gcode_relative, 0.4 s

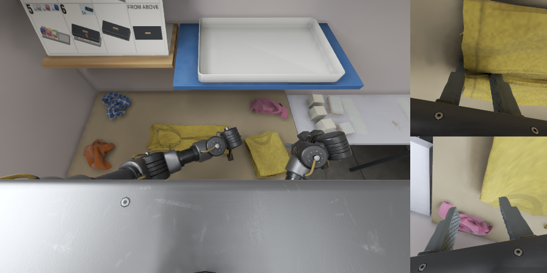R 397 -395 889, 47 1 -88, -51 82 -27, 55. L 463 -108 776, 43 -2 -90, 15 99 5, 33. Base. Head 0 64. Camera 111 0 1519, 44 0 -90, 0 -100 0

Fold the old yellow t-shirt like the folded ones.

T2 G91 G1 X0.5 Y1.9 Z0.2 A0.0 B0.1 C0.0 S27.2
